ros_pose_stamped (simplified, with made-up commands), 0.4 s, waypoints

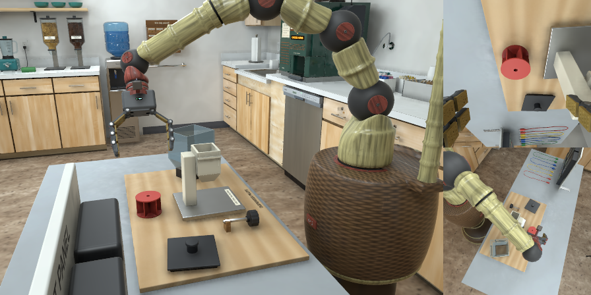R 698 -46 170, -1 58 -81, -100 -1 0, 132. Camera 744 945 496, -24 -92 -31, -97 26 -1
pose: {position: {x: 0.6984, y: -0.0461, z: 0.1701}, orientation: {x: -0.677, y: 0.671, z: 0.217, w: 0.214}}
gripper: {position: 0.1320}

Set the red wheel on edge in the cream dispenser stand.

pose: {position: {x: 0.6981, y: -0.0464, z: 0.1018}, orientation: {x: -0.677, y: 0.671, z: 0.217, w: 0.214}}
